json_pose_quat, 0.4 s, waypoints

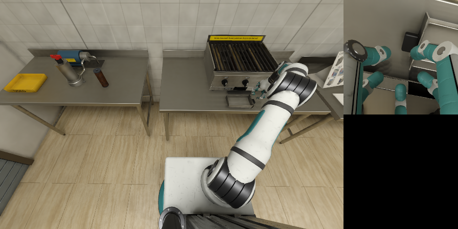R 656 -447 96, 17 -6 -98, 67 74 7, 53, tips 0 -35 147, 33 -11 147, 20 28 147, -20 28 147, -33 -11 147. Base. Camera 13 185 803, 54 1 -84, 1 -100 0
{"arm": {"position": [0.656, -0.447, 0.096], "rotation": [0.092, 0.361, 0.928, 0.004], "gripper": 0.053, "thumb": [0.000, -0.035, 0.147], "index": [0.033, -0.011, 0.147], "middle": [0.020, 0.028, 0.147], "ring": [-0.020, 0.028, 0.147], "little": [-0.033, -0.011, 0.147]}, "base": [0.000, 0.000, 0.000]}

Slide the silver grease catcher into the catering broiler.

{"arm": {"position": [0.653, -0.440, 0.093], "rotation": [0.030, 0.130, 0.991, 0.031], "gripper": 0.054}}
